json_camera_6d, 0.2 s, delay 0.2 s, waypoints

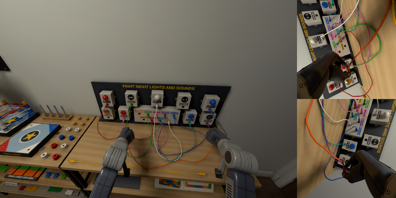R 377 215 573, 71 20 67, -58 -38 72, 2, tips 13 34 124, 16 57 125, 7 45 64, -10 42 57, -22 41 52. L -152 214 603, -60 13 79, -74 30 -61, 0, tips 13 -36 125, 16 -58 126, 6 -45 63, -10 -43 56, -22 -41 51. Base. Camera 627, 0 -84 -54
{"right": {"position": [0.377, 0.215, 0.573], "rotation": [-0.407, 0.901, 0.154, -0.576, -0.384, 0.722], "gripper": 0.002, "thumb": [0.013, 0.034, 0.124], "index": [0.016, 0.057, 0.125], "middle": [0.007, 0.045, 0.064], "ring": [-0.010, 0.042, 0.057], "little": [-0.022, 0.041, 0.052]}, "left": {"position": [-0.152, 0.214, 0.603], "rotation": [0.314, 0.946, 0.078, -0.736, 0.295, -0.609], "gripper": 0.000, "thumb": [0.013, -0.036, 0.125], "index": [0.016, -0.058, 0.126], "middle": [0.006, -0.045, 0.063], "ring": [-0.010, -0.043, 0.056], "little": [-0.022, -0.041, 0.051]}, "base": [0.000, 0.000, 0.000]}

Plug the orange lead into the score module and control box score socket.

{"right": {"position": [0.305, 0.164, 0.595], "rotation": [-0.238, 0.971, 0.025, -0.781, -0.207, 0.589], "gripper": 0.000, "thumb": [0.015, 0.041, 0.122], "index": [0.017, 0.051, 0.123], "middle": [0.007, 0.045, 0.063], "ring": [-0.010, 0.043, 0.057], "little": [-0.022, 0.041, 0.052]}, "left": {"position": [-0.119, 0.210, 0.609], "rotation": [0.134, 0.991, -0.010, -0.886, 0.115, -0.449], "gripper": 0.001, "thumb": [0.015, -0.044, 0.123], "index": [0.017, -0.051, 0.124], "middle": [0.006, -0.045, 0.063], "ring": [-0.010, -0.043, 0.056], "little": [-0.021, -0.041, 0.051]}, "base": [0.000, 0.000, 0.000]}
